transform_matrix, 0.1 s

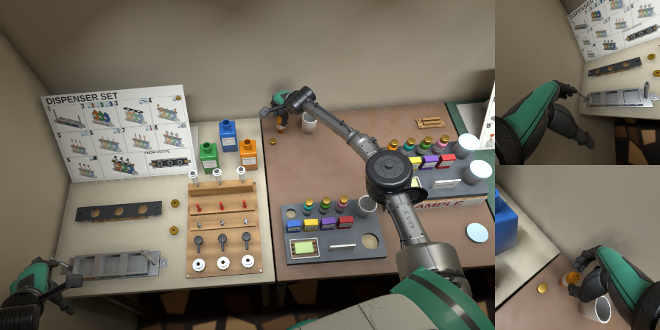R 720 -392 79, -1 0 -100, 96 -26 -1, 33, tips 15 24 124, 24 72 125, 6 72 125, -10 40 65, -22 39 58. L 534 357 240, 1 0 -100, -100 0 -1, 96, tips 15 12 123, 21 -106 124, 4 -106 125, -13 -107 122, -28 -104 102. Base. Camera 133 65 1056, 44 -24 -87, -55 -83 -6
right matrix: 0.262 0.965 -0.006 0.720 0.965 -0.262 0.005 -0.392 0.003 -0.007 -1.000 0.079; gripper: 0.033; thumb: 0.015 0.024 0.124; index: 0.024 0.072 0.125; middle: 0.006 0.072 0.125; ring: -0.010 0.040 0.065; little: -0.022 0.039 0.058
left matrix: -0.001 -1.000 0.008 0.534 -1.000 0.001 -0.003 0.357 0.003 -0.008 -1.000 0.240; gripper: 0.096; thumb: 0.015 0.012 0.123; index: 0.021 -0.106 0.124; middle: 0.004 -0.106 0.125; ring: -0.013 -0.107 0.122; little: -0.028 -0.104 0.102
base: 0.000 0.000 0.000

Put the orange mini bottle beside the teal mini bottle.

right matrix: 0.262 0.965 -0.004 0.720 0.965 -0.262 0.005 -0.392 0.004 -0.005 -1.000 0.067; thumb: 0.015 0.022 0.125; index: 0.024 0.072 0.126; middle: 0.006 0.072 0.126; ring: -0.010 0.040 0.066; little: -0.022 0.039 0.059
